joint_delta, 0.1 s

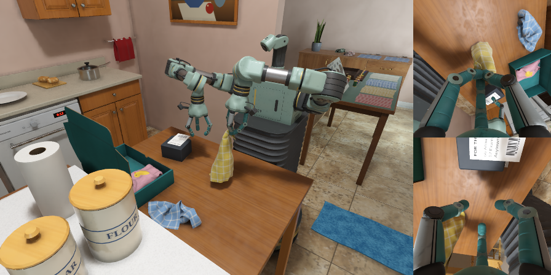R joints 117 42 -102 114 -104 106 50, 433 -191 162, 0 0 -100, -97 25 0, 55, tips 0 -36 147, 30 18 147, -31 18 147. L joints 120 20 -93 92 -103 107 43, 496 34 262, 16 -9 -98, 98 9 15, 0, tips 0 5 146, 6 -2 144, -8 -8 145. Torso joints 252. Base. Camera 1215 463 710, -69 -53 -50, -61 80 -1

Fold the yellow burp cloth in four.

R500500500500500500500501t500500500i500500500m500500500 L463553496570492476526536t500471478i470515471m532521470 B500500500
